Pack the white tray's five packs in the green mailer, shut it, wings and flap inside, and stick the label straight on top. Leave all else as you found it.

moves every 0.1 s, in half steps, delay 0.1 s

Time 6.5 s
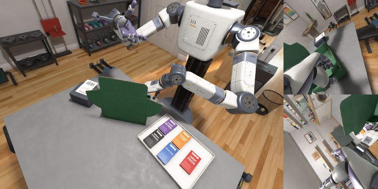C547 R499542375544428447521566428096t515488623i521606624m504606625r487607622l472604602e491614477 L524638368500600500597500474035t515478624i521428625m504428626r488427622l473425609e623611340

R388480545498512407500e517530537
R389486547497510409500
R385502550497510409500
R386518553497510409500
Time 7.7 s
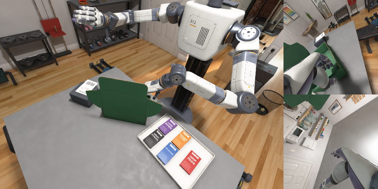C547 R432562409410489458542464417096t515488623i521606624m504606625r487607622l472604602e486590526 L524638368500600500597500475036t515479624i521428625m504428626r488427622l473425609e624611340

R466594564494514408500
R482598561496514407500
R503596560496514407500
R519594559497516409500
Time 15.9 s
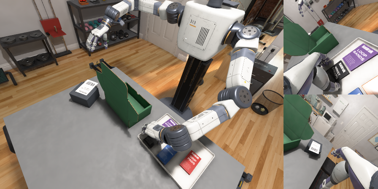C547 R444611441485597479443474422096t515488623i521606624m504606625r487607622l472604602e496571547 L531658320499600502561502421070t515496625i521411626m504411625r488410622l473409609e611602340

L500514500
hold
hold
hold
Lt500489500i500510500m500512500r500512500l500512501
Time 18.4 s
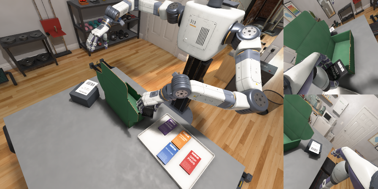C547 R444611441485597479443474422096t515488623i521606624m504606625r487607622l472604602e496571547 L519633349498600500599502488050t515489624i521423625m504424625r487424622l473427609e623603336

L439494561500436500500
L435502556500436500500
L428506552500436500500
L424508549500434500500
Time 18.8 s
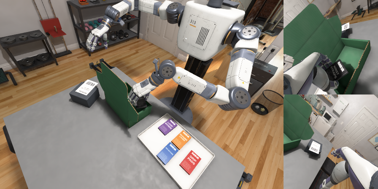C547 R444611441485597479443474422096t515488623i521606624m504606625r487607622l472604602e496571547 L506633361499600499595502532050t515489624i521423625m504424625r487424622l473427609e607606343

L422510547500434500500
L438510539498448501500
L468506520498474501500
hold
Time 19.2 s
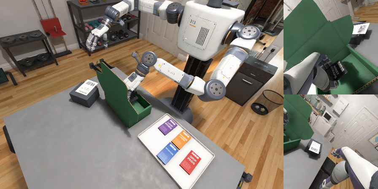C547 R444611441485597479443474422096t515488623i521606624m504606625r487607622l472604602e496571547 L494635368499600498578502562050t515489624i521423625m504424625r487424622l473427609e590607355

hold
hold
L499532502
L499562502
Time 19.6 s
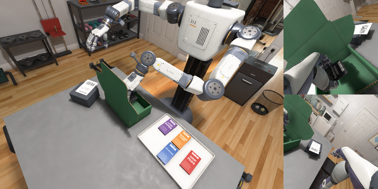C547 R444611441485597479443474422096t515488623i521606624m504606625r487607622l472604602e496571547 L494637368498600498578503562050t515489624i521423625m504424625r487424622l473427609e590608355

L501580502e513528509
L502574499
L502570499
L501562502
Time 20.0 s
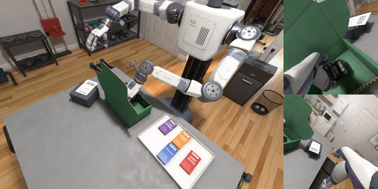C547 R444611441485597479443474422096t515488623i521606624m504606625r487607622l472604602e496571547 L494652368499600498578502562050t515489624i521423625m504424625r487424622l473427609e593613357

L501548502
L501534502
L500518500
hold
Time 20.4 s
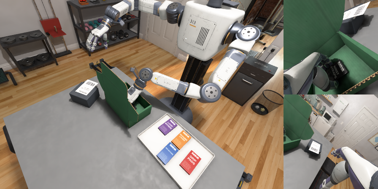C547 R444611441485597479443474422096t515488623i521606624m504606625r487607622l472604602e496571547 L494660368499600498578502562050t515489624i521423625m504424625r487424622l473427609e594616359

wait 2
L500498500t500493500i500503500m500502500
L500492500t501500500i500500501m500501500r500501500
L500474500t500502500i500498500m500498500r500498500l500498500
L500454500t500504500i500496500m500496500r500495500l500495500
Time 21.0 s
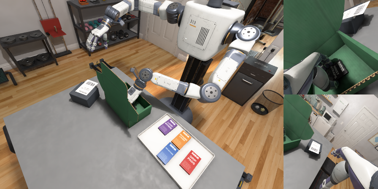C547 R444611441485597479443474422096t515488623i521606624m504606625r487607622l472604602e496571547 L494659368499600498578502562052t516490624i521422626m504423626r487425622l473427609e594616359

L500422500t499509500i500488500m500486500r500485500l500486500e489466482
L503398497500504500500t500507500m500488500r500487500l500483499
L521396488500518500500t500503500i500493500m500492500
L545414475501536498500t500499500
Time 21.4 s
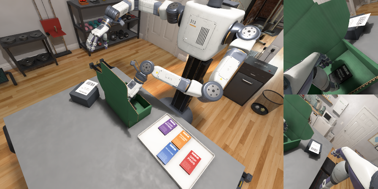C547 R444611441485597479443474422096t515488623i521606624m504606625r487607622l472604602e496570547 L494645368498600498579503562070t515497625i521412626m504412626r487412622l472414610e592611356

L564444463501552498500t500498500
L577466455500562500500
L584484453500566500500
L584490453502568499500
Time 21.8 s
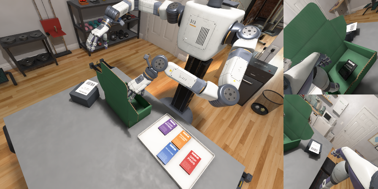C547 R444611441485597478444474422096t515488623i521606624m504606625r487607622l472604602e496570547 L508632361498600498596502528070t515496624i521411626m503410626r487410622l473409608e611605341

L583498455502568499500
L582506453502570499500
L584516453502568499500
L584524451502568499500
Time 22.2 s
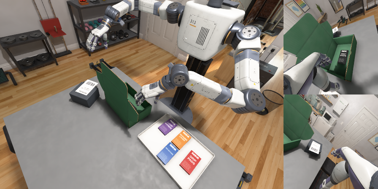C547 R444611441485596478443474422096t515488623i521606624m504606625r487607622l472604602e496570547 L524631352498600499598501481070t515496624i521411626m503410626r487410622l473409608e629602335

L584534453502568499500
L582540452502568499500
L580548454502566499500
L575556458502562499500
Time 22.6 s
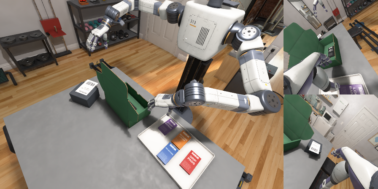C547 R444611441485596478443474422096t515488623i521606624m504606625r487607622l472604602e496570547 L541638342498600500579502438070t515496624i521411626m503410626r487410622l473409608e639602334

L554568470500542500500
L530572481499524498500e504512505
L513550494499510498500e499508502
hold
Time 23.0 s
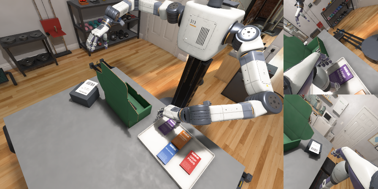C547 R444611441485597479443474422096t515488623i521606624m504606625r487607622l472604602e496571547 L551651337499600501560502420070t515496624i521411626m503410626r487410622l473409608e641604335

L500502500
hold
hold
L498514501
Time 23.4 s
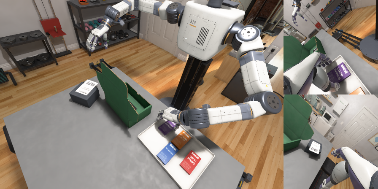C547 R444611441485597479443474422096t515488623i521606624m504606625r487607622l472604602e496571547 L551652337499600501559502420070t515496624i521411626m503410626r487410622l473409608e641604335

L498526501
L500532500
L500528500
L500526500
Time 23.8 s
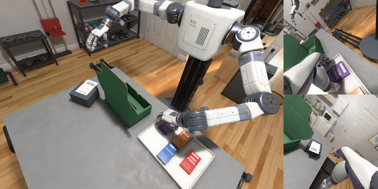C547 R444611441485597479443474422096t515488623i521606624m504606625r487607622l472604602e496571547 L551657337499600501560502420070t515496624i521411626m503410626r487410622l473409608e640607336

L500524500
hold
L500506500
Lm501499500
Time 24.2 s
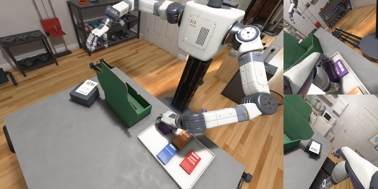C547 R444611441485596479444474422096t515488623i521606624m504606625r487607622l472604602e496571547 L551660337499600501559502420070t515496624i521411626m504412626r487410622l473409608e640608337

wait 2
Lt500488500i500510500m500512500r500512500l500513501
hold
Li500510500m500512500r500512500l500511500
Lt500489500i500512500m500507500r500511500l500509499
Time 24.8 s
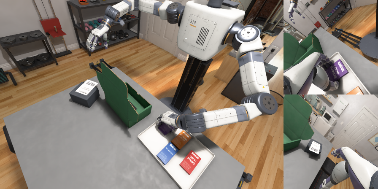C547 R444611441485597479443474422096t515488623i521606624m504606625r487607622l472604602e496571547 L551660337499600501560501420053t515490625i521420626m504422626r487421622l473422609e640608337

Lt500499500i500500499m500501500r500505500l500503500
Lt500494499i500500499m500501499r500501500
Lt500488499i500501499m500501499r500501499
Lt500487499i500504500m500502499
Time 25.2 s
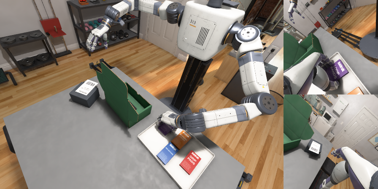C547 R444611441485597479443474422096t515488623i521606624m504606625r487607622l472604602e496571547 L550660337499600501559501420052t515490624i521422625m504423626r487425622l473425609e640608337

L501496502t500486499i500506500m500505499l500502500
L501480502r501501500
L496454501502496499500i500507499m500506499l500502500
L492428502500492500500
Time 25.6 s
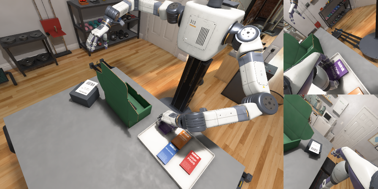C547 R444611441485597479443474422096t515488623i521606624m504606625r487607622l472604602e496571547 L550656337499600501560501420050t516489624i521423625m504423625r487424622l473426609e640606336

L477416513500480500500
L452424528500462500500m500505499
L430438539500446500500
L421450543501438502500
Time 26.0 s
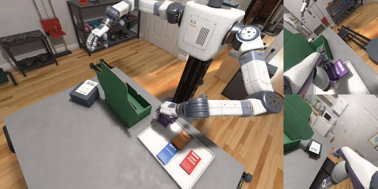C547 R444611441485597479443474422096t515488623i521606624m504606625r487607622l472604602e496571547 L542641342499600500578501437050t515489624i521423625m504424625r488424622l473427609e638603334

L421460545501436502500e466490497
L423470545501436502500
L423476543500436500500
L421484543500436500500
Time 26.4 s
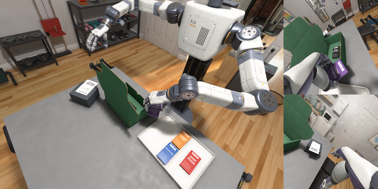C547 R444611441485597479443474422096t515488623i521606624m504606625r487607622l472604602e496571547 L528635349499600500596501471050t515489624i521423625m504424625r488424622l473427609e633601334

L419490544501434502500
L420496546501434502500
L421500545498436501500
L423504543498436501500
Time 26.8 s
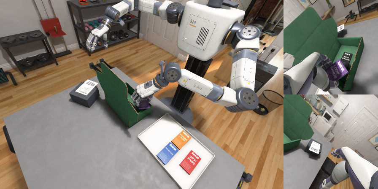C547 R444611441485597479443474422096t515488623i521606624m504606625r487607622l472604602e496571547 L510633359498600500598502521050t515489624i521423625m504424625r488424622l473427609e612604340

L423510543498436501500
L421514543500434500500
L437512535499448498500
L468508520498472499500
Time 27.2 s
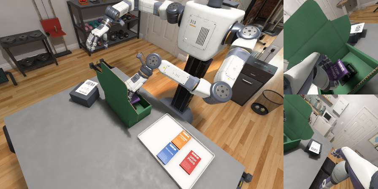C547 R444611441485597479443474422096t515488623i521606624m504606625r487607622l472604602e496571547 L496634367498600499583502556050t515489624i521423625m504424625r488424622l473427609e596606350

hold
hold
hold
hold
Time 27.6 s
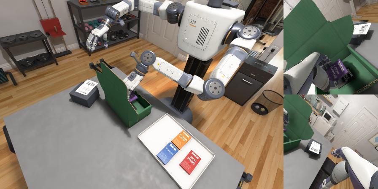C547 R444611440485597479444474422096t515488623i521606624m504606625r487607622l472604602e496571547 L494635368498600498578502562050t515489624i521423625m504424625r488424622l473427609e590606354

hold
L498500501
L498502501
hold
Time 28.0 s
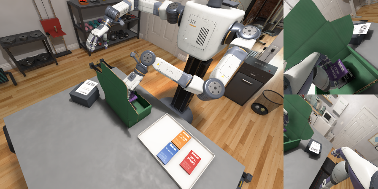C547 R444611441485597479443474422096t515488623i521606624m504606625r487607622l472604602e496571547 L494635368499600498578502562050t515489624i521423625m504424625r488424622l473427609e590606354

hold
hold
L500536500
L500572500e513528509
L500594500e514534513
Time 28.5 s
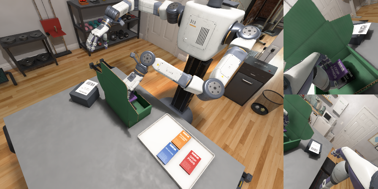C547 R444611441485597479443474422096t515488623i521606624m504606625r487607622l472604602e496571547 L494640368499600498578502562050t515489624i521423625m504424625r488424622l473427609e591609355

L498588501e512530513
L501570502
L501544502
L500518500
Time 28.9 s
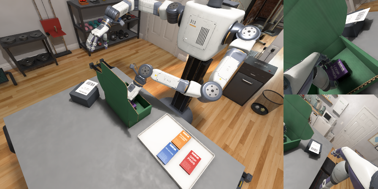C547 R444611441485597479443474422096t515488623i521606624m504606625r487607622l472604602e496570547 L494655368499600498578502562050t515489624i521423625m504424625r488424622l473427609e593613357

L500506500
hold
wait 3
L501500498
hold
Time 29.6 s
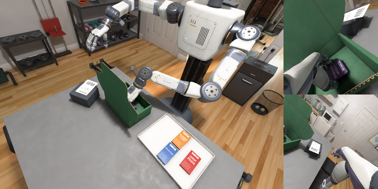C547 R444611441485597479443474422096t515488623i521606624m504606625r487607622l472604602e496570547 L494657369499600498578502562050t515489624i521423625m504424625r488424622l473427609e593614358

hold
hold
L500496500t500493500i500503500m500502500r500501500
L500490500t499500500i500501500m500501500r500501500
L500474500t500502500i500498500m500498500r500498500l500498500
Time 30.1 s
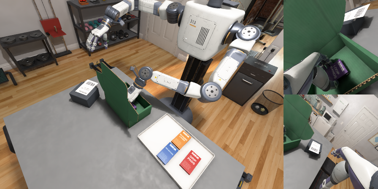C547 R444611441485597479443474422096t515488623i521606624m504606625r487607622l472604602e496570547 L494656368499600498578502562052t515490625i521423625m504423626r488424622l473427609e593614358

L500454500t500504500i500496500m500496500r500495500l500495500
L500420500t500509500i500488500m500486500r500486500l500486500
L508398498502504499500t500507500m500488500l500486500
L542404488502524499500t500503500m500492500e533464449
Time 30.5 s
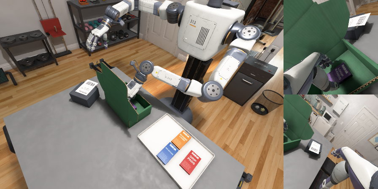C547 R444611441485597479443474422096t515488623i521606624m504606625r487607622l472604602e496570547 L494645368498600498578503562066t515496625i521415626m504415626r488415622l472417610e592611356

L580432475500544500500t500499500e583474426
L610458462500558500500l500497499e622482419
L621474457502566499500t500499500
L621488449501570498500
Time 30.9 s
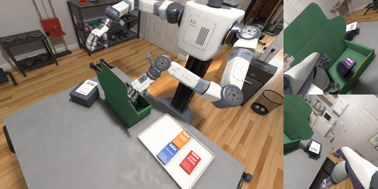C547 R444611440485596478444474422096t515488623i521606624m504606625r487607622l472604602e496570547 L513632362498600499595502530071t515496625i521410625m504410626r488410622l472409609e613605340

L611494439501570498500
L598504420502570499500
L582512402502568499500
L566522381502566499500
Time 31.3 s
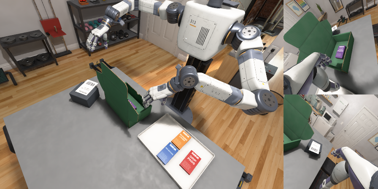C547 R444611441485596478443474422096t515488623i521606624m504606625r487607622l472604602e496570547 L531631350499600499599501488071t515496625i521410625m504410626r488410622l472408608e633601334

L552528369502564499500
L539534360500562500500
L531536362500560500500
L526538380500552500500
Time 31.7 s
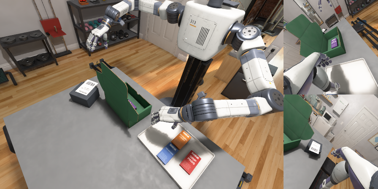C547 R444611441485597479443474422096t515488623i521606624m504606625r487607622l472604602e496571547 L542638320499600501582501443071t515496625i521410625m504410626r488410622l472408608e635598332

L521536398500544500500
L518542418498534501500
L512558447498522499500
L509562473498512499500
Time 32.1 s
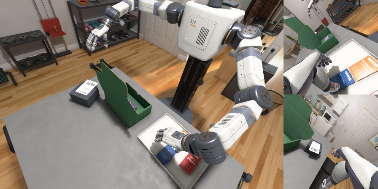C547 R444611441485597479443474422096t515488623i521606624m504606625r487607622l472604602e496571547 L545645304498600502566503425071t515496625i521410625m504410626r488410622l472408608e623595333

L503540489
hold
hold
hold
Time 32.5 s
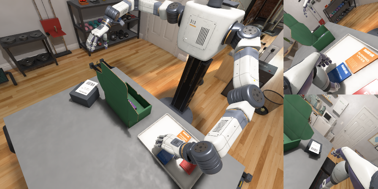C547 R444611441485597479443474422096t515488623i521606624m504606625r487607622l472604602e496571547 L546652302499600502564502423071t515496625i521410625m504410626r488410622l472408608e617596335

L500512500
L499526498
L500532500
L500528500
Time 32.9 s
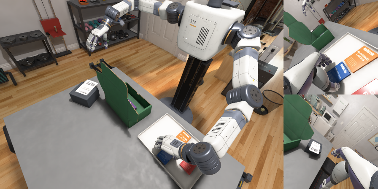C547 R444611441485597479443474422096t515488623i521606624m504606625r487607622l472604602e496571547 L546655302499600501564502423071t515496625i521410625m504410626r488410622l472408608e616597336

L500526500
L500524500
L500516500
hold
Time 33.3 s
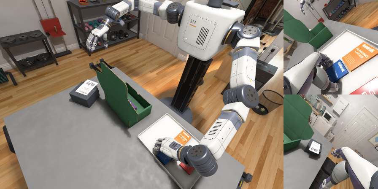C547 R444611441485597479443474422096t515488623i521606624m504606625r487607622l472604602e496571547 L546660302499600501564502423071t515496624i521410625m504410626r488410622l472408608e614598337

hold
Lm500501499
Lt499499500
Lt499488500i500512500m500512500r500511500l500513501
Lm500512500
Li500511500m500512500r500511500l500512500
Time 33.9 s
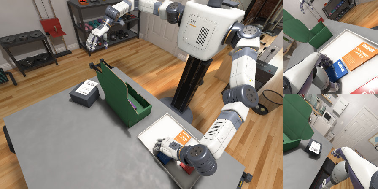C547 R444611441485596478443474422096t515488623i521606624m504606625r487607622l472604602e496570547 L546660302499600501564501423057t515492625i521419626m504419625r488418622l472419610e613598337

Lt500489500i500511500m500511500r500512500l500509499
Lt500501500i500501500m501500500r500506500l500504500
Lt501496500i500501500m500499500
Lt500490499i499502499m500499499r500502499
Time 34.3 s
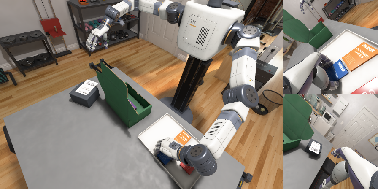C547 R444611441485597478443474422096t515488623i521606624m504606625r487607622l472604602e496571547 L546660302499600501564501423053t515491625i521423626m504423626r488426622l472426609e613598337

Lt500486499i499504499m500502499r500501499
L500496500
L498480501t500486499i500506499m500504499l500502500
L497452505500498500500i500507499r500501500
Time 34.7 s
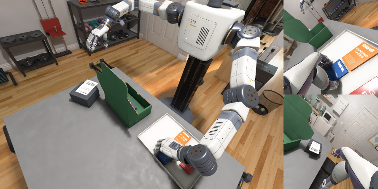C547 R444611441485597479443474422096t515488623i521606624m504606625r487607622l472604602e496571547 L546658302499600501564501423051t515489624i521423625m504423625r487425622l472426609e614598337

L496426509500494500500m500505499e540480480
L491420527500484500500
L478434554500470500500
L468450578501458502500
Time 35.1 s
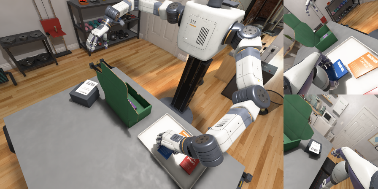C547 R444611441485596478444474422096t515488623i521606624m504606625r487607622l472604602e496570547 L543644307499600500572501430050t515489624i521423625m504424625r487424622l472427609e625596333

L461456596502448501500
L457458610502440501500
L448462617502436501500
L441468615501436502500e501496498
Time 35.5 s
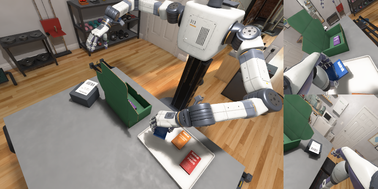C547 R444611441485597478443474422096t515488623i521606624m504606625r487607622l472604602e496570547 L535636328499600500593501464050t515489624i521423625m504424625r487424622l472427609e636599333

L432476605500436500500
L422484599502434501500
L416492591502434501500
L412498584501436502500
